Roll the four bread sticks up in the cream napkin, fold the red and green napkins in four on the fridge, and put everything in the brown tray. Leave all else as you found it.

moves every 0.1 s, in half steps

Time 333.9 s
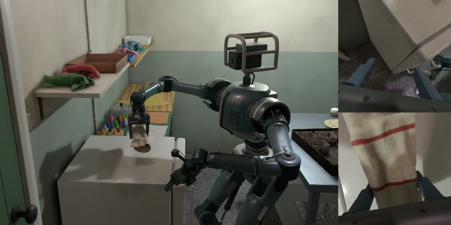C519 R460669653499600500402499480075e496612718 L506677546459578546574500567078e602633505

R505498547500510500500 B500500524
R505500547500510500500 B500500524
R506500545500510500500 B500500523
R507498543500508500500 B500500523
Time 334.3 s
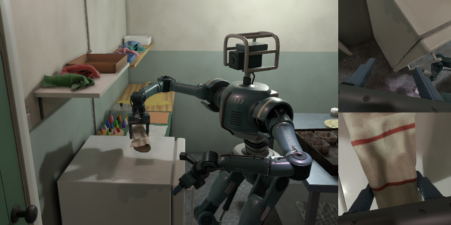C519 R461669653499600500402499480075e494613719 L513677540455579543569500572078e611633506

R505498542500508500500 B500500522
R504500541500508500500 B500500521
R504500541500508500500 B500500520
R505500540500508500500 B500500520
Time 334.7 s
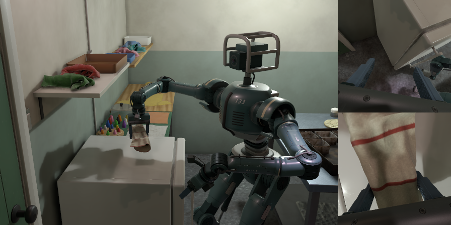C519 R460669653499600500402499480075e493614720 L519677534453579540565500576078e620633507

R504498537500508500500 B500500519
R503498534503508499500 B500500518
R503498534503508499500 B500500518
R504500533500506500500 B500500517
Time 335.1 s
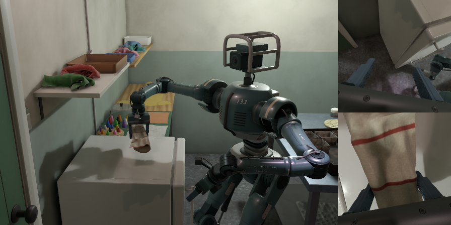C519 R460669653499600501402500480075e492614720 L525677530451579537560500580078e627633508

R503500530500506500500 B500500515
R503500527500506500500 B500500514
R504500525500506500500 B500500513
R503498523500504500500 B500500512
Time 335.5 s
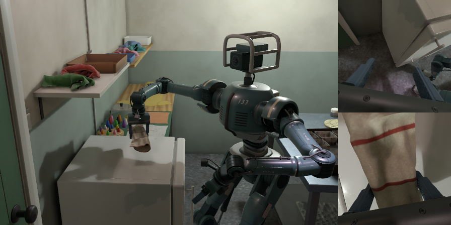C519 R461669653499600501402499480075e491615720 L530677527449579535557500582078e633633509

R501498522500504500500 B500500511
R502500520500504500500 B500500510
R503500515 B500500508
R502500513500502500500 B500500507
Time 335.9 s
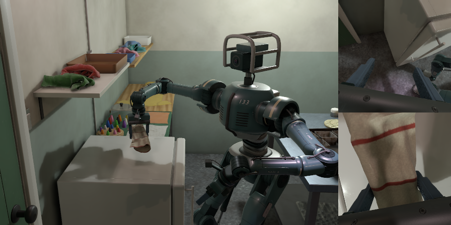C519 R460669653499600501402499480075e491616721 L533677525448579534555500584078e637633511

R500498512500502500500 B500500506
R501500510500502500500 B500500505
R500500507500502500500 B500500503
B500500502
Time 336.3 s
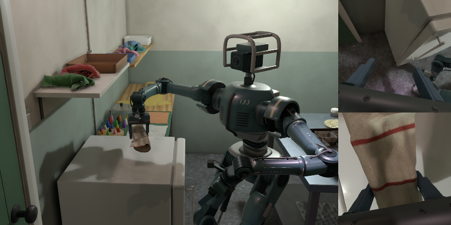C519 R460669653499600500402499480075e491616721 L534677524448579533554500584078e638633511

hold
hold
R497500501
R487502506500502500500
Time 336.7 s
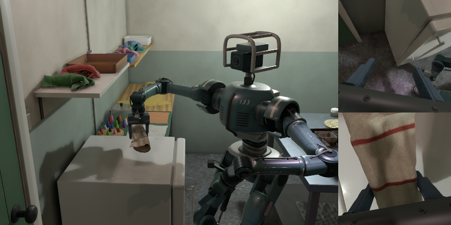C519 R460669653499600500402499480075e491616721 L535677524448579533554500584078e639633511

R474504513500506500500
R460508521500510500500
R450512526500512500500
R444514528500512500500
